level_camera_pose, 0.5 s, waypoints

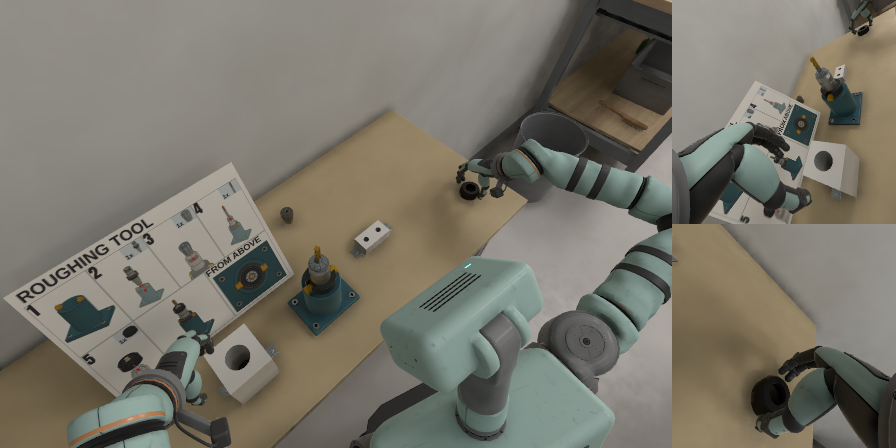R 327 790 631, 0 100 0, -56 0 83, 55, tips 13 5 105, 20 73 106, 6 72 105. L -205 569 127, 0 100 0, 13 0 -99, 52, tips 13 -7 104, 20 -71 105, 6 -71 106. Camera 816, -2 83 55, 100 3 0
R582697408500600500444500583055t500500500i500500500m500500500 L449642282500600500513500401052t500500500i500500500m500500500

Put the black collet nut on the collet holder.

R582700408500600500444500583044t500502500i500491500m499496500 L449642282500600500512500401052m500499500
